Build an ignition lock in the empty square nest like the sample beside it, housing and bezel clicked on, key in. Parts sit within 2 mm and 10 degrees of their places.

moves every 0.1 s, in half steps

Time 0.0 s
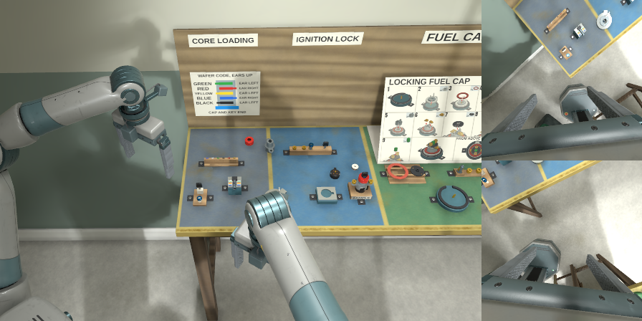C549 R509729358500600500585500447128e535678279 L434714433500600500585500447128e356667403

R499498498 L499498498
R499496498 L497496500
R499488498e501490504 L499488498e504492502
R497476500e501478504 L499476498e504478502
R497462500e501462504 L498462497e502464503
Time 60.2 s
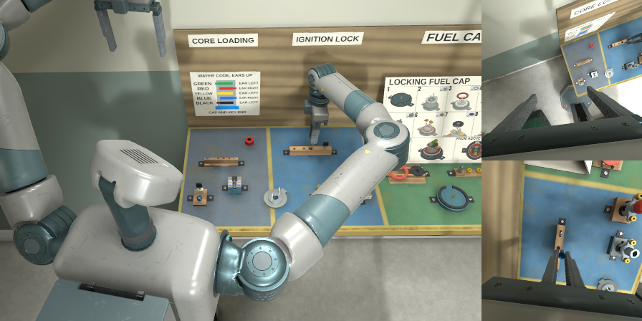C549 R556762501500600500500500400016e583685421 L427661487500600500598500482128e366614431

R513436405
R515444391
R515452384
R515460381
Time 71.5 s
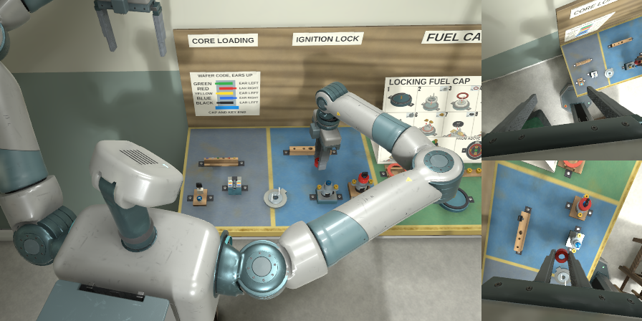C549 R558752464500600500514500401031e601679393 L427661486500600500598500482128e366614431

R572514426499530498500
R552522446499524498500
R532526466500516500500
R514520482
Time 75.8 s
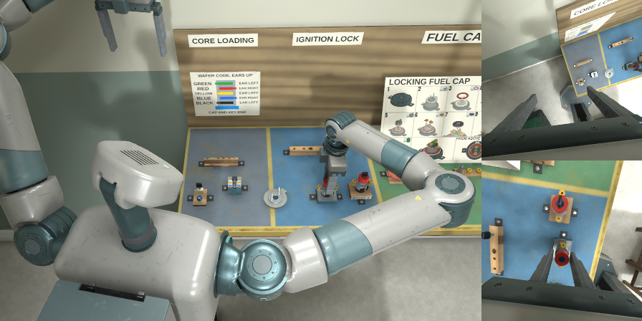C549 R563768455500600500500500400041e607687383 L428661487500600500598500482128e366614431

R498488497
R496472498
R497456500
R497454500
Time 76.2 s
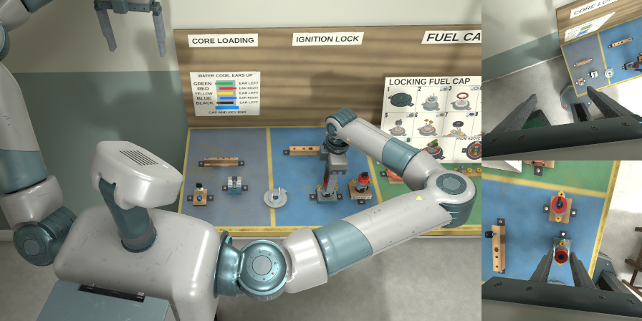C549 R563765455500600500500500400041e607686382 L427661486500600500598500482128e366614431

R499464498
R498478497
hold
hold
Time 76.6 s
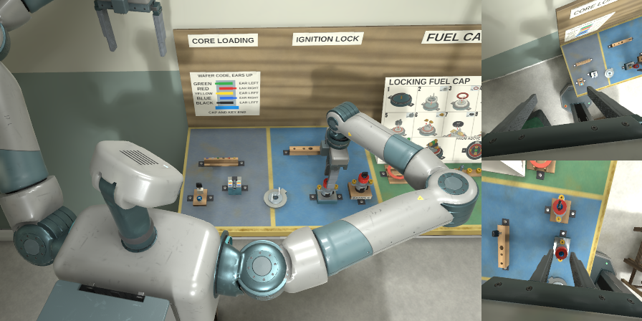C549 R563760455500600500500500400041e607684382 L427661486500600500598500482128e366614431

R499498498500500500472
hold
hold
hold
hold
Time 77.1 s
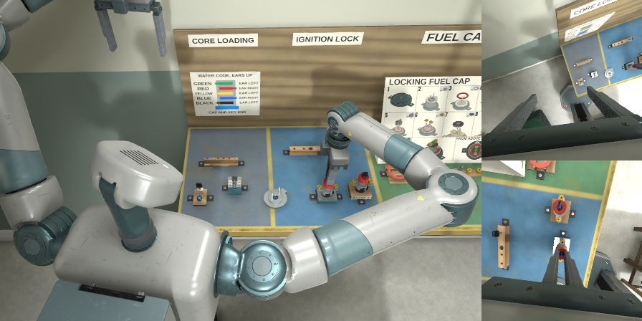C549 R563760455500600500500500400013e607684382 L428661486500600500598500482128e366614431

R497504500
R497510500
R497516500
R498520497
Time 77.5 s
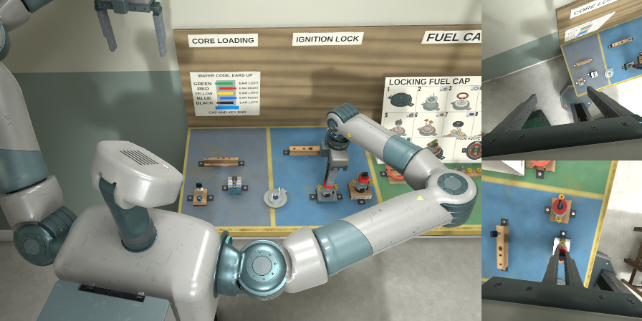C549 R563762455500600500500500400013e607685382 L427661486500600500598500482128e366614431

R498522497
R498530497
R498536497
R499540498
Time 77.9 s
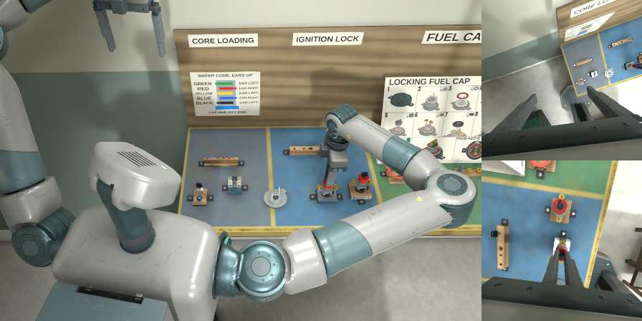C549 R563762455501600501500501400013e607685382 L427660486500600500598500482128e366614431

R498542497
hold
hold
R499526496e498500504
R499508496e498494501
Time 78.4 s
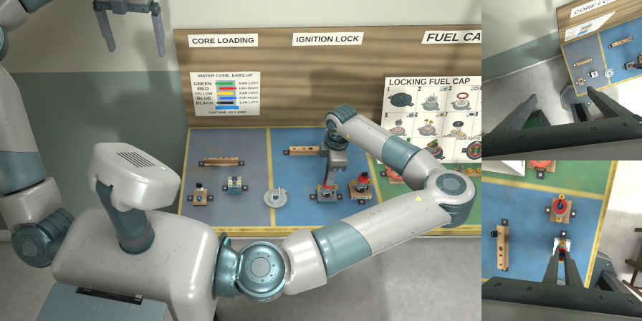C549 R563762455501600500500500400013e607685383 L427661486500600500598500482128e366614431

R499494496
R499480498500500500511
R498468511
R499458528
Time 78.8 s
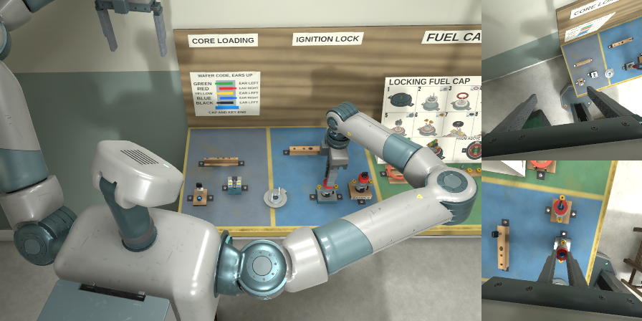C549 R563760456500600500500500400024e606684383 L428661487500600500598500482128e366614431

R501462554
R504470582
R507482602
R510492616e453490591
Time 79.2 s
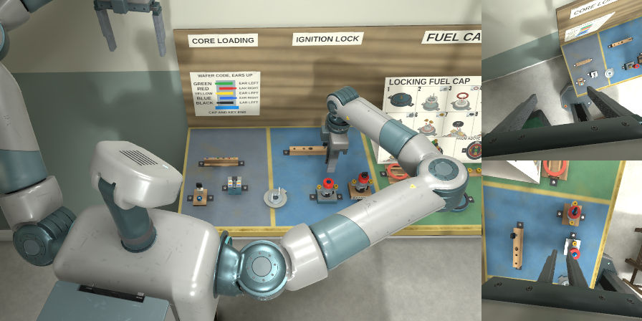C549 R564755467500600500500500400024e603681391 L427661486500600500598500482128e366614431

R510498620e447494595
R509502621e442500596
R510508620e438508597
R511516617e434514595
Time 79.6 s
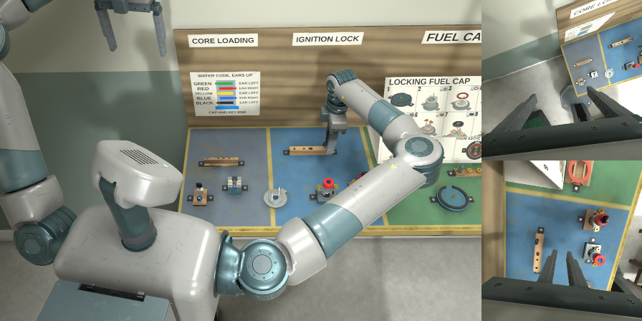C549 R566756487500600499500499400024e594681407 L427661486500600500598500482128e366614431

R510522606
R506526591
R504528565
R502526539
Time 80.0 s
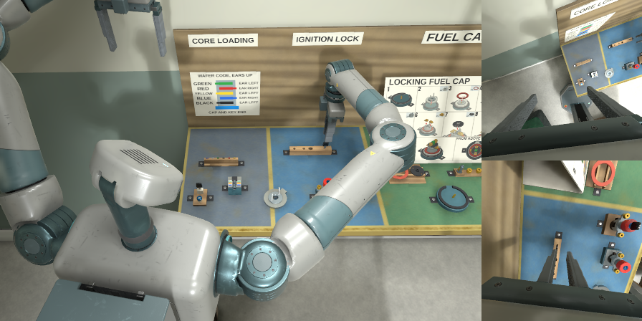C549 R568760502500600499500499400024e584684419 L427661487500600500598500482128e366614431

R502518519
hold
hold
R499498498
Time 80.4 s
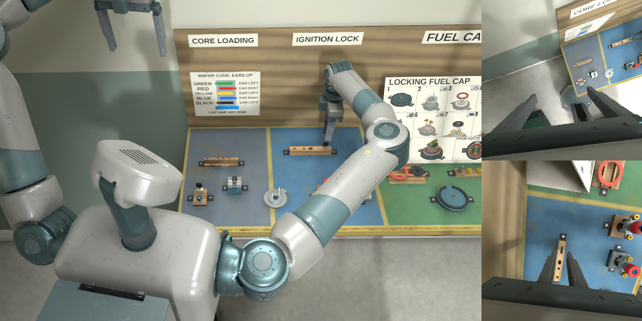C549 R568762505501600500500500400024e583685421 L427661486500600500598500482128e366614431

hold
hold
R499504498
R499514498
R498526497
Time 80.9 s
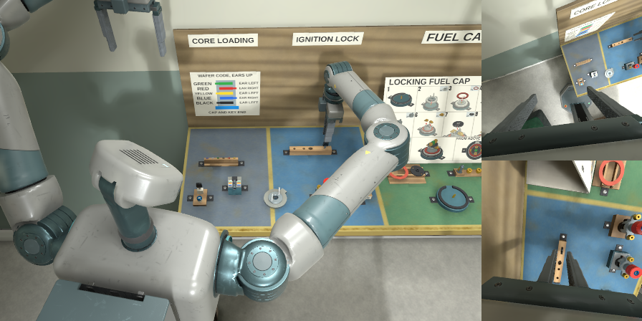C549 R568764505501600500500500400024e583686421 L427661486500600500598500482128e366614431

R498534497
R498540497
R499540498501498502500
R499532498
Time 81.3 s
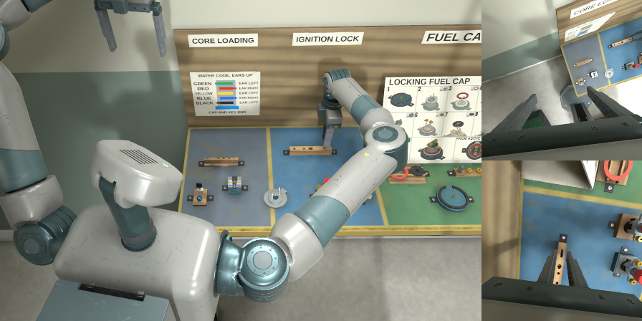C549 R568770505500600500500500400024e583689422 L427661486500600500598500482128e366614431

R499520498
R499510498500500500500
hold
hold
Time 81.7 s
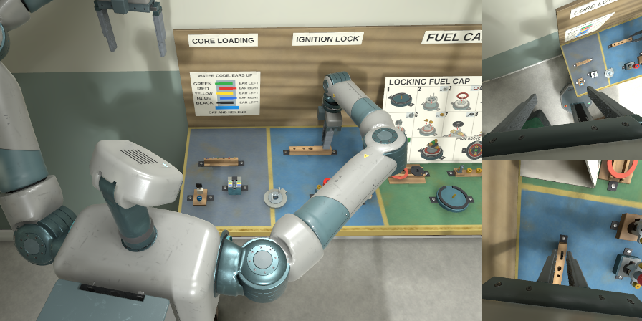C549 R568773505500600500500500400024e583691422 L427661486500600500598500482128e366614431

R498498497500500500475
hold
hold
hold
R499496498
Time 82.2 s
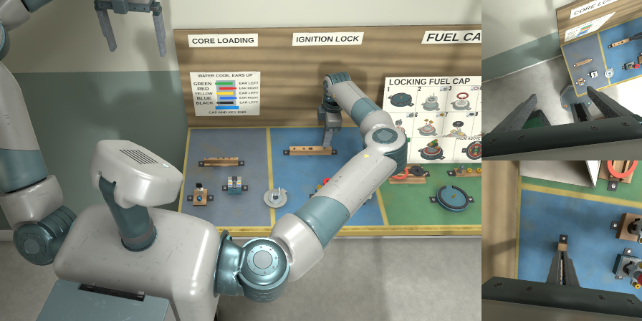C549 R568773505500600500500500400005e583691422 L427661486500600500598500482128e366614431

R499488498
R499480498
R499466498
R498456494
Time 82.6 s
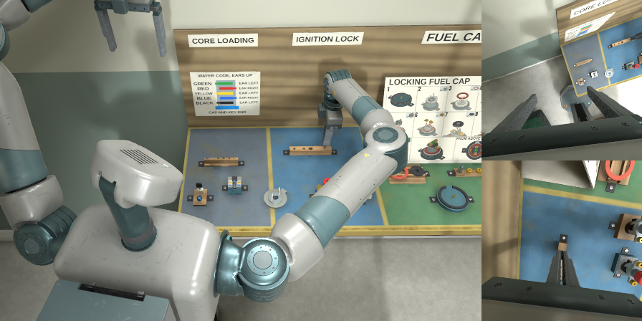C549 R568769505500600500500500400005e583690421 L427661486500600500598500482128e366614431

R497444482
R495434466
R493430440e532458456
R492430416
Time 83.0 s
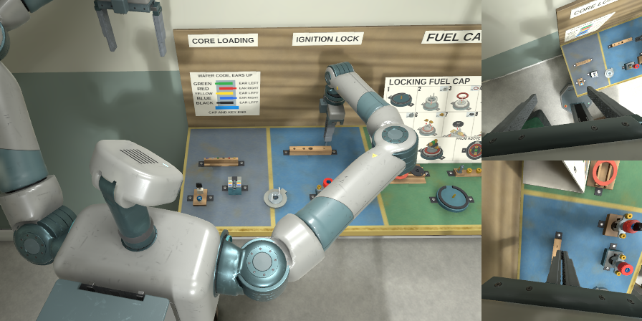C549 R568759499500600501500501400005e586684417 L427661486500600500598500482128e366614431

R488438398
R486444388
R485454381
R486460378
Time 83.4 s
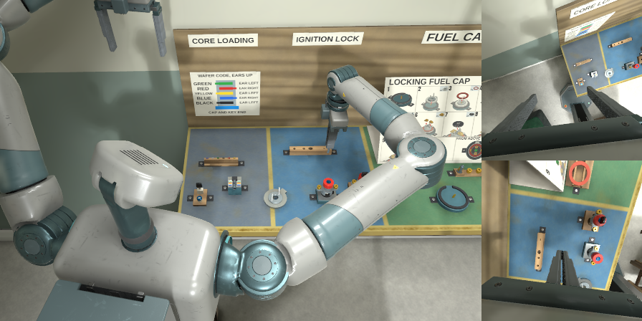C549 R566751482500600501500501400005e596679403 L427661486500600500598500482128e366614431

R484468376e544490416
R486474378e542494416
R487486387e535500423
R488496401
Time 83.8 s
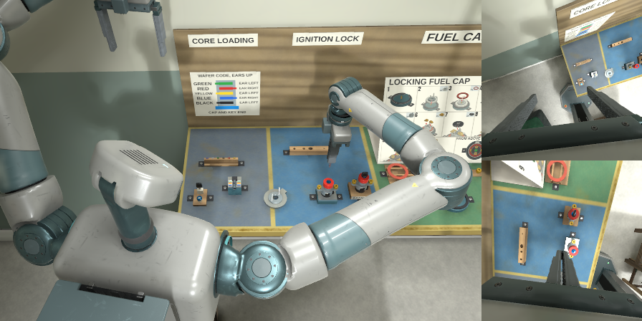C549 R564747463500600501500501400005e603678388 L427661486500600500598500482128e366614431

R490508427
R493514450
R495512474
hold
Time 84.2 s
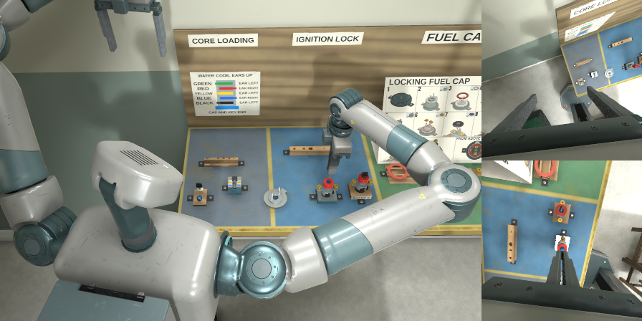C549 R563749455500600500500500400005e606680382 L428661486500600500598500482128e366614431

hold
hold
hold
R496502501489498498500
R496508505477496500500
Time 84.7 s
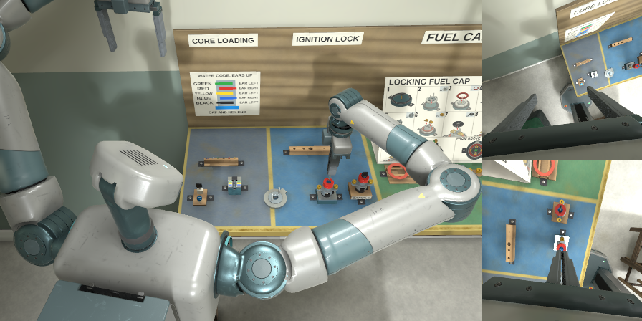C549 R563750455500600497501497400005e606680382 L428661486500600500598500482128e366614431

R496514508469496499500
R496516508466498498500
R496516505473500498500
R498514501
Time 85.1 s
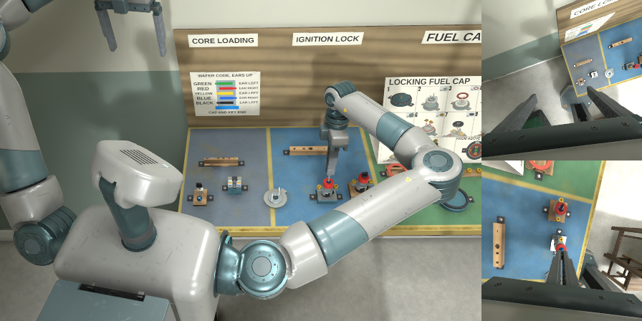C549 R563753456501598480502480402005e601679393 L427661487500600500598500482128e366614431

R500508500
R498504501
hold
R498502504503500500500
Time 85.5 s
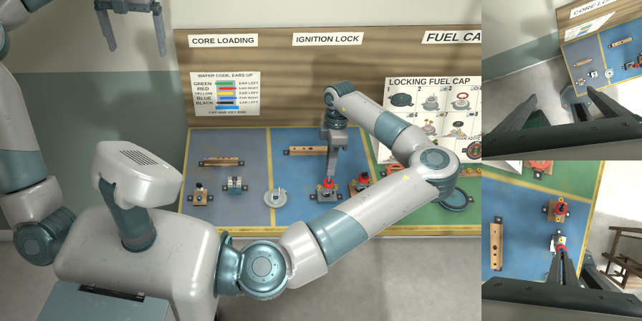C549 R563754457501598478502478402005e600680395 L427661486500600500598500482128e366614431

R497502500513500500500
R498502494524500502500
R499500488531500501500
R499498486531500501500e529506435
